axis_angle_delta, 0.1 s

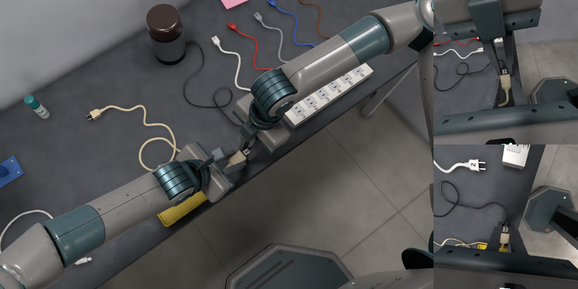R 496 -93 52, -2 16 -99, -100 -6 1, 21. L 494 -51 55, 5 -65 -76, -100 -7 0, 28. Camera 292 141 944, 28 -19 -94, -58 -82 -1

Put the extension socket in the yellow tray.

right position: 0.0 -0.3 0.1; rotation: 0.14 0.99 0.06 0.1; gripper: 0.1
left position: 0.0 -0.3 0.0; rotation: -0.96 0.11 0.25 0.5; gripper: 0.0
